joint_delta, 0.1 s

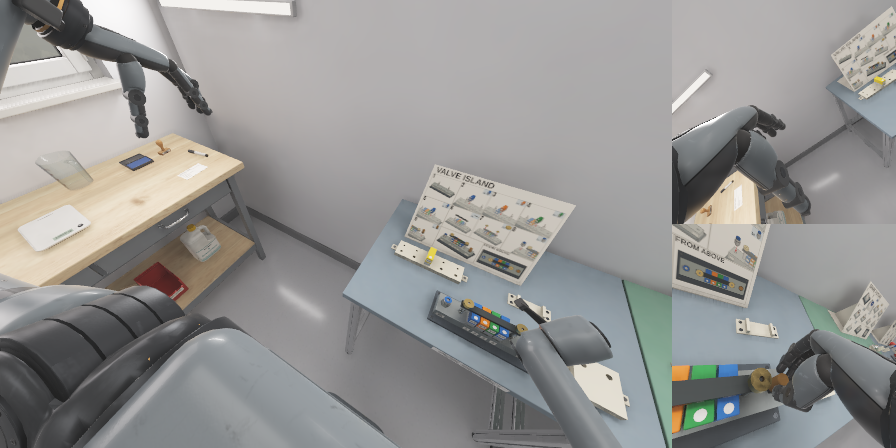R joints 5 42 -30 105 3 -77 78, 536 -323 85, -1 0 -100, 77 -64 -1, 17, tips 16 31 123, 25 65 124, 6 63 124, -13 40 63. L joints -40 75 85 120 101 -98 11, 331 511 551, 0 0 -100, -100 0 0, 96, tips 17 13 122, 29 -106 123, 6 -107 125, -18 -107 121. Torso joints 817. Base. Camera 121 43 721, 58 34 -74, 51 -86 0

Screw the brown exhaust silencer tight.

R479629490533652719269505t500497500i500502500m500503500r500500499 L500503498496499502499500 T499 B500500500
